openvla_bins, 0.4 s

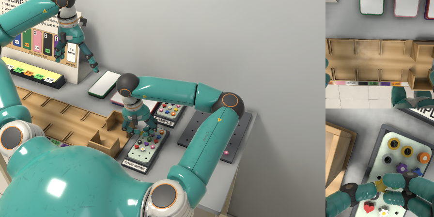R -72 88 1187, 13 67 73, 99 -8 -11, 6, tips 0 -12 129, 12 11 131, -12 11 131. L -289 -155 1154, 0 73 69, 90 31 -32, 126, tips 0 75 145, 12 -74 147, -12 -74 147. Base. Camera 928, 0 -72 -69

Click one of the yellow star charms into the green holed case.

128 131 131 128 128 128 0 128 128 128 128 128 128 128 128 128 128 128 128 128 128 128 255 128 128 128 128 128 128 128 128 128 128 128 128
